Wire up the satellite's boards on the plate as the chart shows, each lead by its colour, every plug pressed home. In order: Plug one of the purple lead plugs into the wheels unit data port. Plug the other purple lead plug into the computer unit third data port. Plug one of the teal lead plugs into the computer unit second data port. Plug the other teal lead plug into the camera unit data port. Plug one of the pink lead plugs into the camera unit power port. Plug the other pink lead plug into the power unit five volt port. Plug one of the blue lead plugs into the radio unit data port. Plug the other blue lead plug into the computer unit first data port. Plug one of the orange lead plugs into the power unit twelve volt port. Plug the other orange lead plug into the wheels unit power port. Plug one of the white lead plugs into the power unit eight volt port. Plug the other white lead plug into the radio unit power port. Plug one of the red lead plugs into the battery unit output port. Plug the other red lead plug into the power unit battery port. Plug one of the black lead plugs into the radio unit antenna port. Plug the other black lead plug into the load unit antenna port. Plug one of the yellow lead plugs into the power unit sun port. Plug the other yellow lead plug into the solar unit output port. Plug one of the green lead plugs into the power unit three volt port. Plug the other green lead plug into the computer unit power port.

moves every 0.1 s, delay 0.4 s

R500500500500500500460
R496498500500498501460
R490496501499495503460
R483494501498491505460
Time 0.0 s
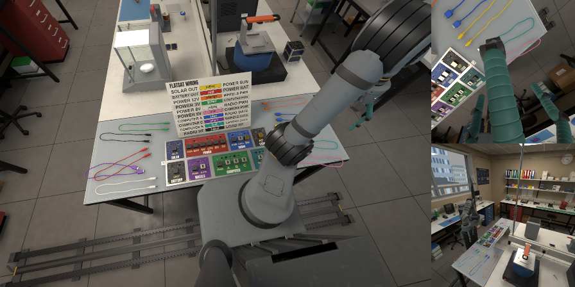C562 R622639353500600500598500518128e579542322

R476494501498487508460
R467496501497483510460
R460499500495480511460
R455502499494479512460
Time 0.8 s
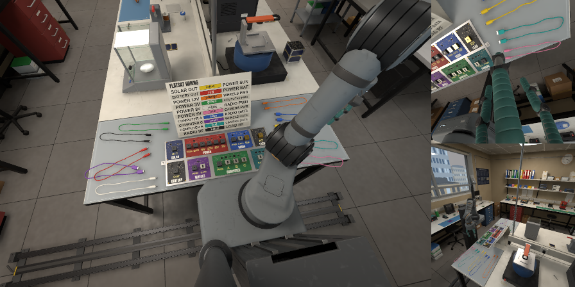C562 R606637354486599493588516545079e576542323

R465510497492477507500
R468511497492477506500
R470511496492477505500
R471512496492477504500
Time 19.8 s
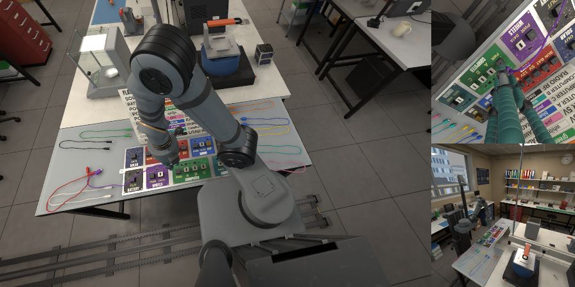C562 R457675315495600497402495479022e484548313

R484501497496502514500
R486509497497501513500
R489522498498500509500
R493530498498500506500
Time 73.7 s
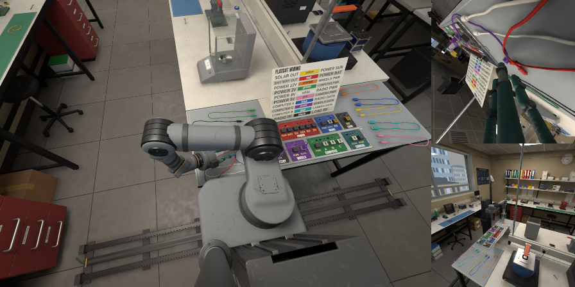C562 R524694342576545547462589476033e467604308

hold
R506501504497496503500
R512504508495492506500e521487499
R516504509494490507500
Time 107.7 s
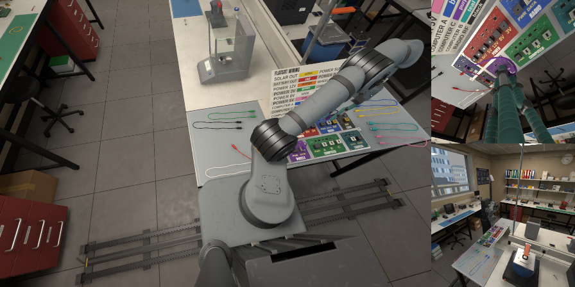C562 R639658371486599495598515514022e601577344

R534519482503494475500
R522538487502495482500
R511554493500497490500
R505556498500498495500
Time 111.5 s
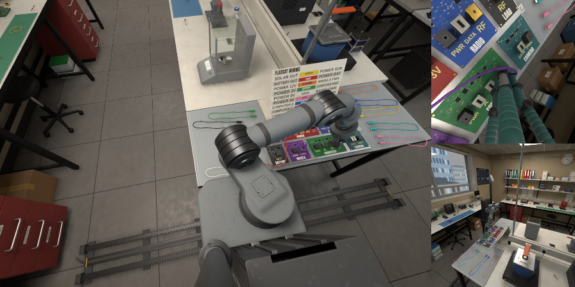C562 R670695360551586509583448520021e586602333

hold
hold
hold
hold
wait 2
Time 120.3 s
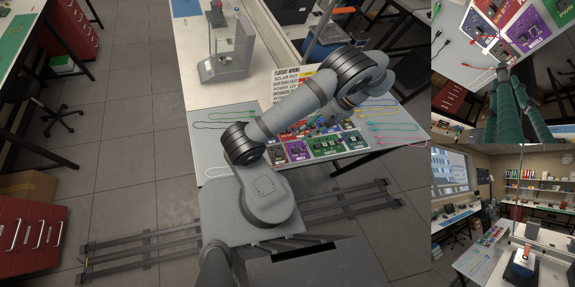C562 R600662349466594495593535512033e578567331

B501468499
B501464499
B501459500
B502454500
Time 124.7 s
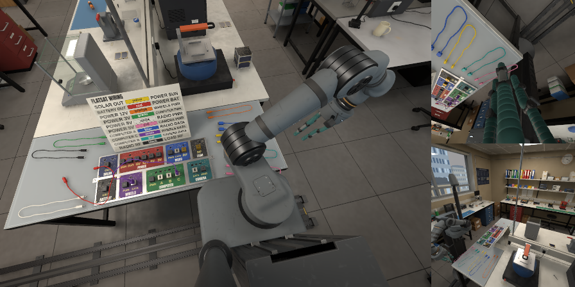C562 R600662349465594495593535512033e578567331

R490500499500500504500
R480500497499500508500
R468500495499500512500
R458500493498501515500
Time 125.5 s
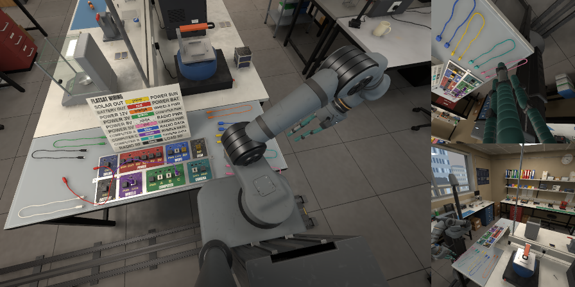C562 R589662347453588494587547511033e578568331

R444522492499503520500
R449533493499502517500
R460543494499502514500
R470549495500502510500
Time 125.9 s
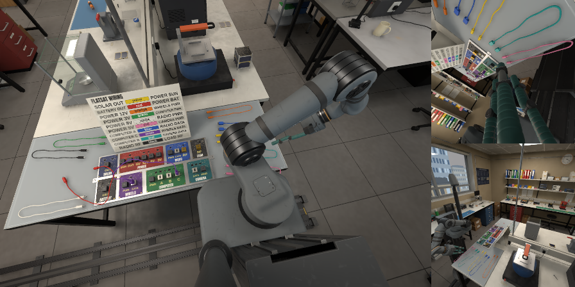C562 R564664343428569494569572506033e579570331

R478547496500501506500
R483541497500501503500
R488532499
R493523500
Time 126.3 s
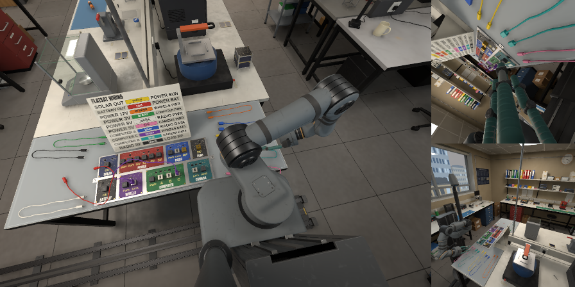C562 R544680340413549495549587502033e584588333

R497512500
hold
R500500500500500499500
hold
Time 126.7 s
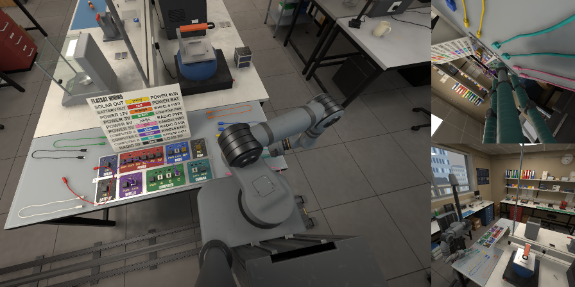C562 R537697339410544496544590502033e588607334

R498500500
R489504501500501500500
R478507501500502500500e486505499
R474509501500502500500
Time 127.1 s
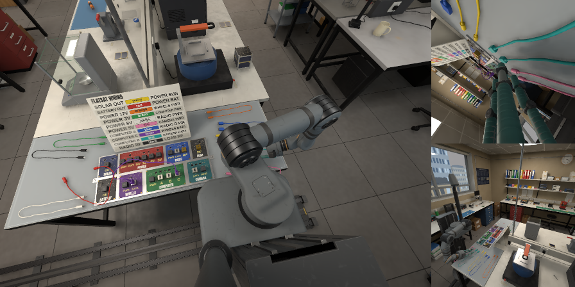C562 R537698339411545496545589502033e588609335

R476510501500502500500
R485510501
R493509501
R497507500
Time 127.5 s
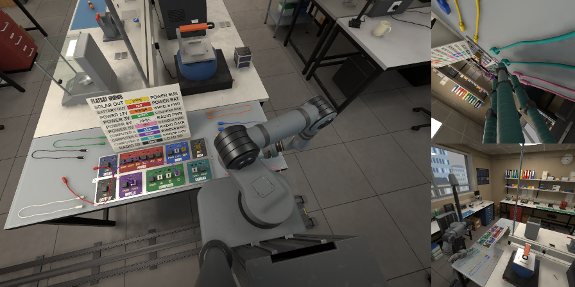C562 R532700339411545497545589501033e585610335

R499505500
R500503500
hold
hold
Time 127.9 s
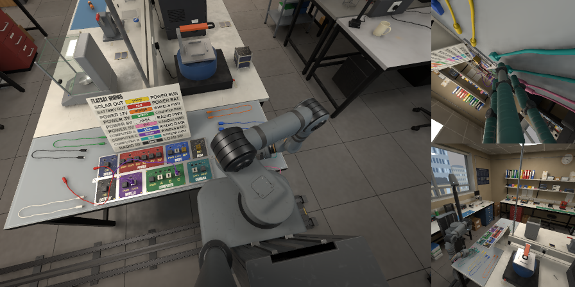C562 R524704340411545499545589500033e581614335

R500502499500500499483
R500503499
hold
hold
hold
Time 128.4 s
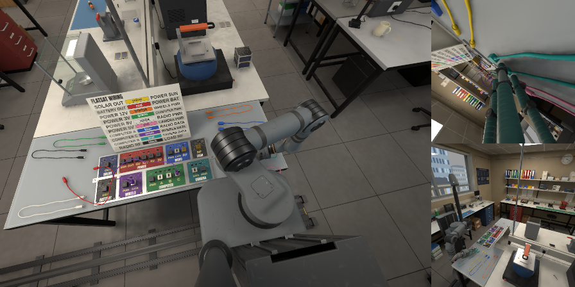C562 R524705340411545499545589501033e581615335

hold
hold
R500501499499500500504
hold
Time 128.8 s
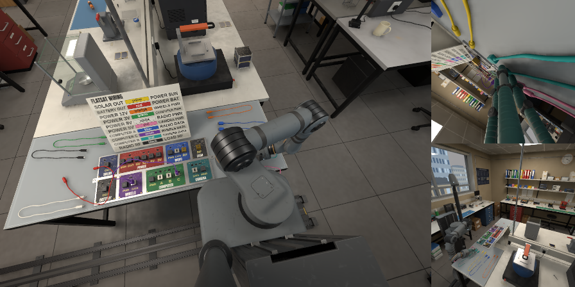C562 R524706340411545500545589501022e582615335

hold
R499492500500499499500
R499481500
R497470502500499498500
R495462505500498497500
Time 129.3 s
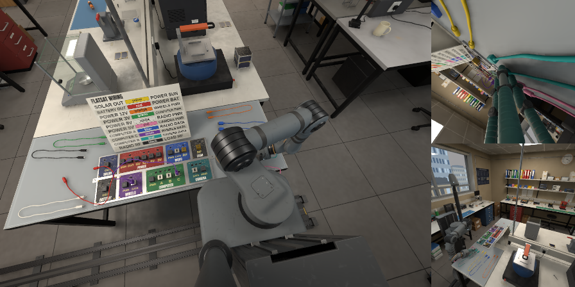C562 R524706340411545500545589500021e582615335

R491453509500497494500
R487448512500496492500
R482448514500494489500e445435500
R477450516501493487500
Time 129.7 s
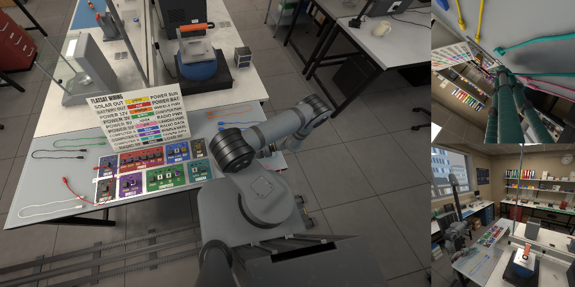C562 R524698340412547499547588501021e579606335

R470454517502493484500
R463462516502492481500
R457474514503491479500
R453485513504491477500
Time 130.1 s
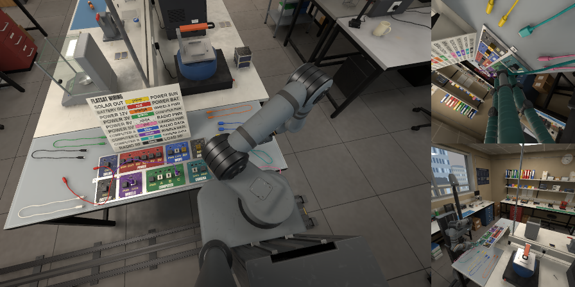C562 R518677345420560494560580504021e561579336

R451492508506492476500
R449496502507493476500
R447498493508495477500
R447499485509496478500
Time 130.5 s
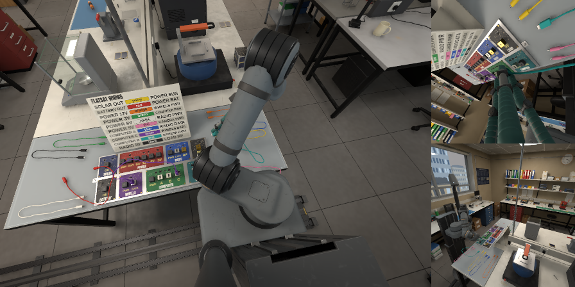C562 R503661351442580488579560515021e529556328

R449499476508498479500
R452500469507499481500
R457502462506501482500
R460502458506503483500e461510463
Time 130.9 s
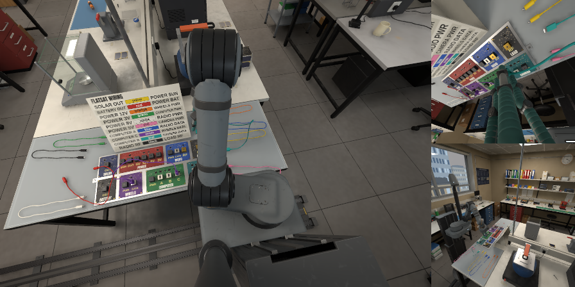C562 R484659352471595490591531527021e501549314

R464501454506504483500e459514467
R468501453506504481500e456516473
R475509456506505481500e454522479
R482521462505505482500e453530486
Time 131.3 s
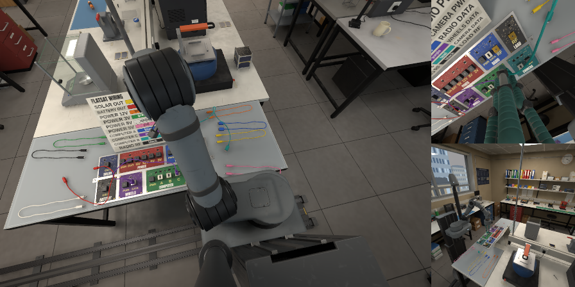C562 R460659338505600501595495532021e482549299

R490539474503504488500e459533497
R496551487501502494500
R500552495
R500544498
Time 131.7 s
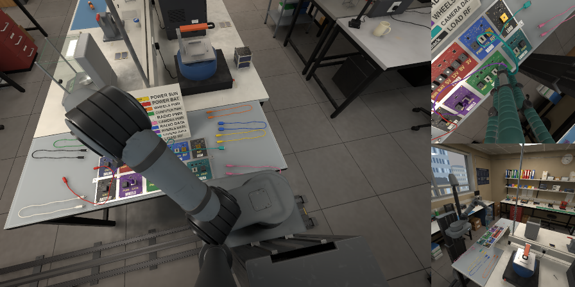C562 R446660318532594510591466524021e462557286

R500534499
R500523500
R500512500
hold
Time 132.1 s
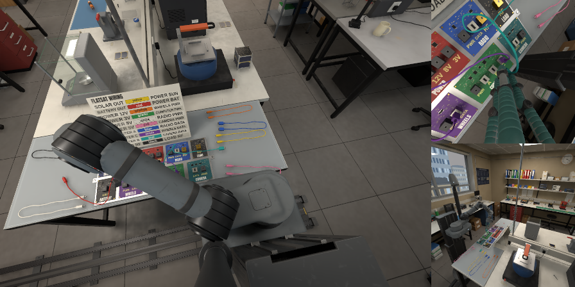C562 R444680310546588511586453519021e447572286

hold
hold
hold
hold
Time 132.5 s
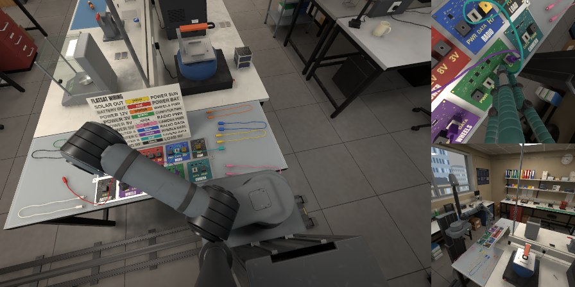C562 R444690310544589511587454520021e444579288

R498503501500500499490
R497505501
R498505500
R499505500
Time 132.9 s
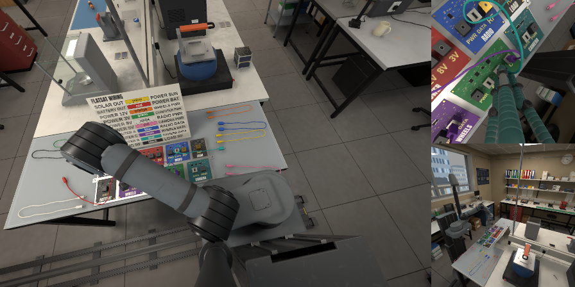C562 R444690310544589511587455520021e444579288

R500504500
R500505500
R500505500
R499506500
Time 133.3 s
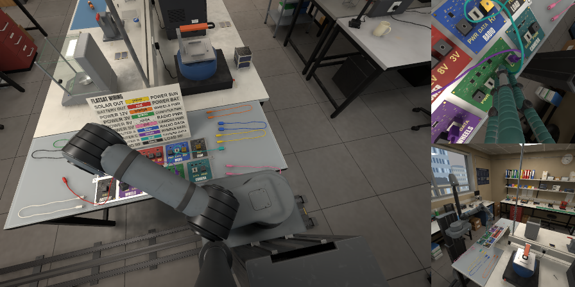C562 R443692310545589511586454520021e443581288

R499507500500500500500
R499508501
R499509501
R499509501
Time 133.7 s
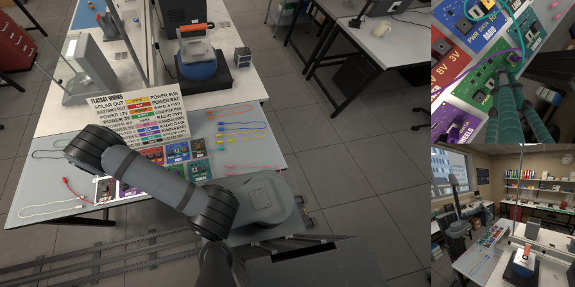C562 R443694310545589511586454519021e442582288

R500506501
hold
hold
hold
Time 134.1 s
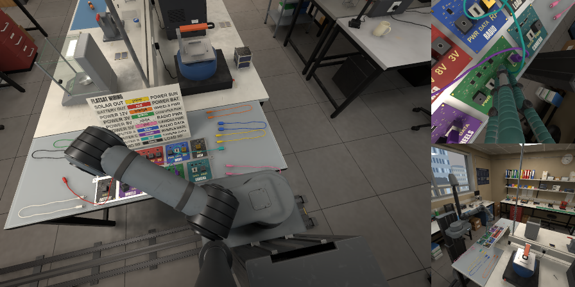C562 R442696310546588511586453519021e441584289

hold
R500503500
R500499500
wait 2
R500499500
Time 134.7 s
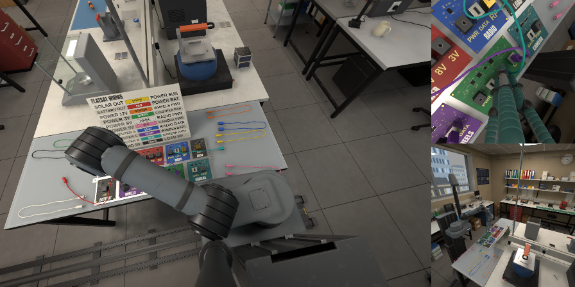C562 R442696311546588511586452519021e441584289

hold
hold
hold
hold
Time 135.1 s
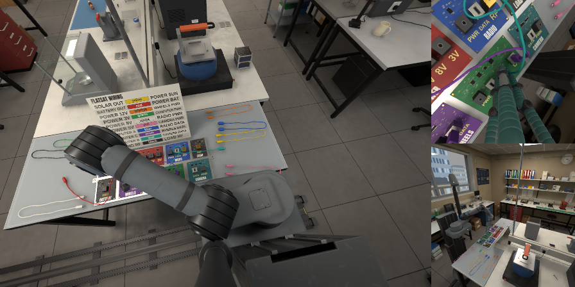C562 R443695310545589511586454519021e442583289

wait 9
R500499500501500500512
hold
R500500500500500500500
hold
R500500500
R499496500
R498491499
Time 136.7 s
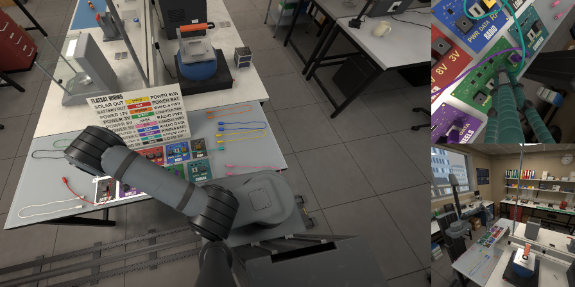C562 R443695310545589512586454519028e442583288

R494486498
R489483497
R484480497
R481476497
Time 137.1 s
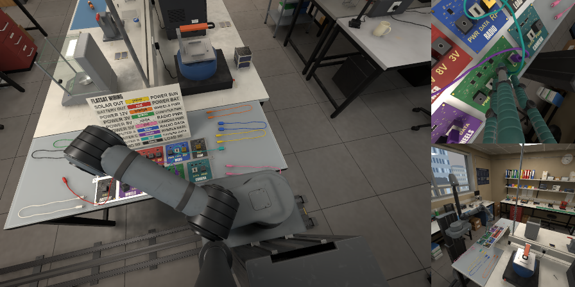C562 R443695310545589511586454519033e442583288

R486468498
R493460501500498501500
R498454508499493504500
R501453515497488508500e531461496
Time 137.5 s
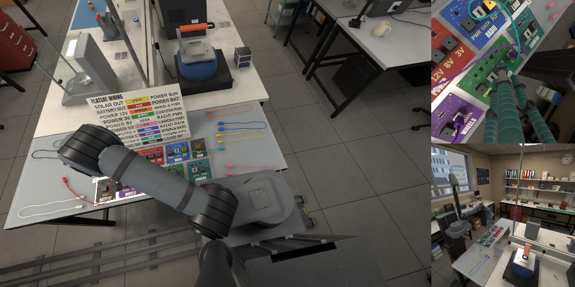C562 R438687309545589511587454519033e442579287

R505468522495483511500
R508487526494479512500
R509497528493478512500
R509499527492477512500
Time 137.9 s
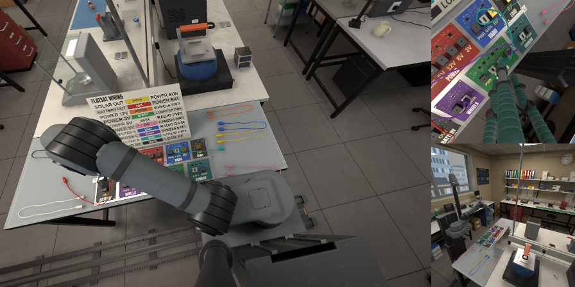C562 R434673309543590512587456522033e447569285

R511498526491477511500
R513498525490477510500
R513498525489477509500
R512498525488477509500
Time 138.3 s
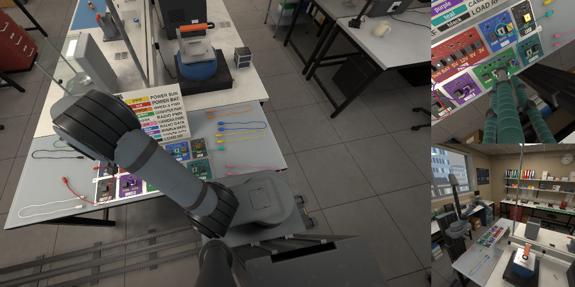C562 R437662320520597514582476552033e462555287

R513498524487476508500
R514498523487476506500
R514498522487476505500
R514498521486475504500
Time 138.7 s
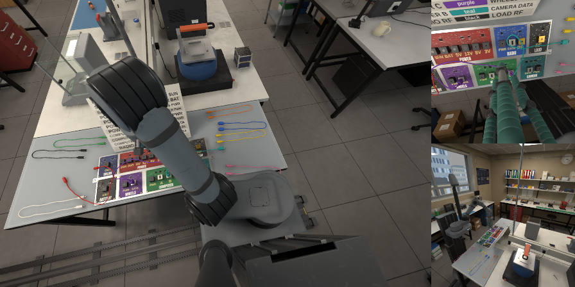C562 R442661331502600503561497579033e473550299

R514499519486476503500
R515500519486476501500
R515500517487475500500
R515500516487475499500
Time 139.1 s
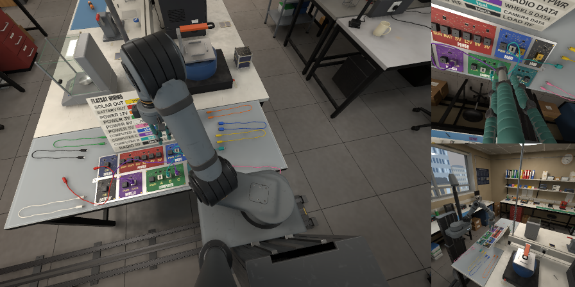C562 R447660342495598483529518594033e478552317

R516500514488475498500
R517501512489475497500
R518502510489475496500
R518502509490475494500
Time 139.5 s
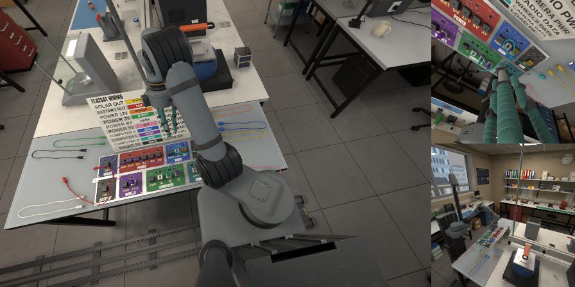C562 R453660349501594465497535594033e479561336

R518502507491474494500
R519502505492474493500
R520502503493474492500
R521502501494473492500
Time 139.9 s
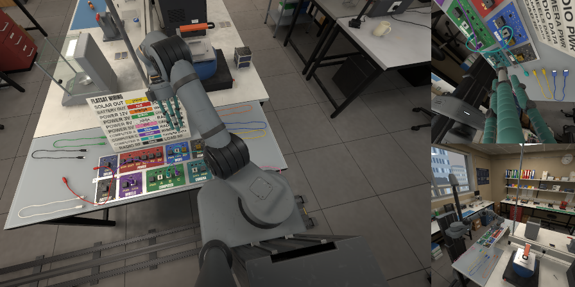C562 R461660356522585452463553576033e476573349

R521503499495473492500
R522504497496473492500
R523507496497473492500
R523511494498473492500
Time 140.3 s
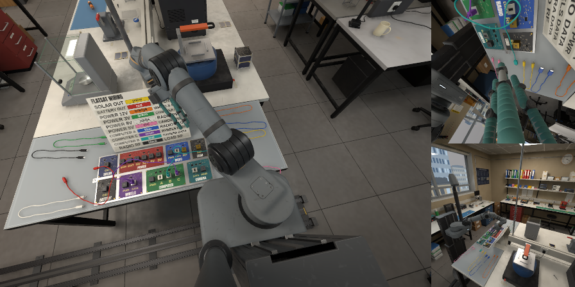C562 R469660358548575455444566550033e470584351

R523519491499473493500
R524528488499474493500
R524539484500476494500
R522548482500479495500
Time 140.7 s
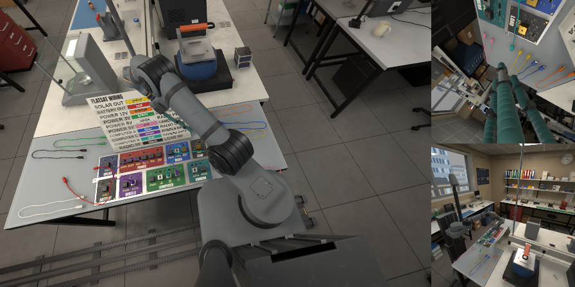C562 R479663357571566475438575522033e464582344

R518549484500485498500
R514543489500491500500e481529490
R510534494500496501500e487524496
R506525497500498501500e496520500
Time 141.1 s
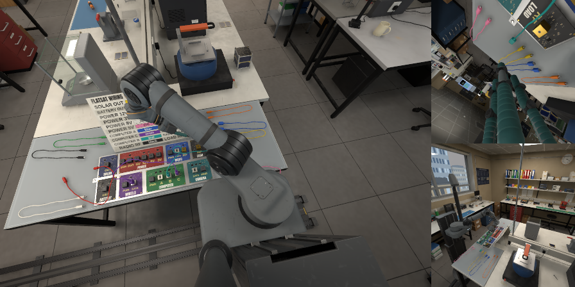C562 R490675353582557504443582497033e456583334

R504513500
hold
R500501500
hold
